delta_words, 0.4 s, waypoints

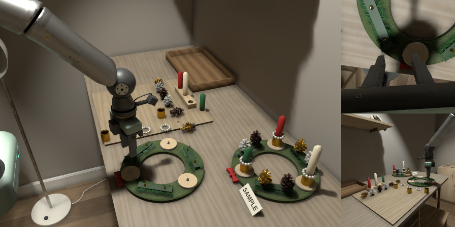R -133 601 681, 0 100 0, 56 0 -83, 42. Camera 1572, -1 57 82, 100 1 0

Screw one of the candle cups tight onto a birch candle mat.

R left 60 up 4 away 75 ccw 33
